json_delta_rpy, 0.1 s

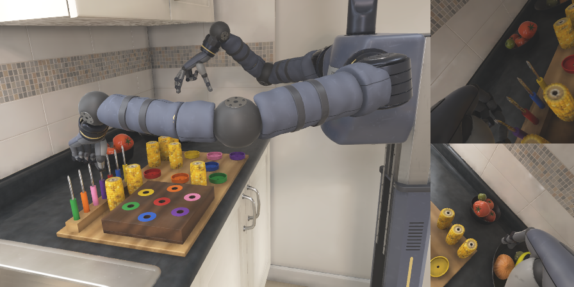R 544 -284 246, 0 0 -100, 100 0 0, 96, tips 15 -12 123, 23 106 124, 6 106 125, -10 40 66, -21 39 60. L 742 173 117, 7 -8 -99, -66 74 -10, 0, tips 18 -35 106, 19 -54 107, 6 -43 74, -10 -40 65, -22 -39 59. Base. Camera 353 971 437, 9 -95 -31, -100 -8 -6

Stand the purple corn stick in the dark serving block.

{"left": {"position": {"x": 0.0, "y": 0.1, "z": 6.9}, "thumb": {"thumb_x": -0.1, "thumb_y": -2.0, "thumb_z": 0.2}, "index": {"index_x": 0.2, "index_y": 1.3, "index_z": 0.2}}}
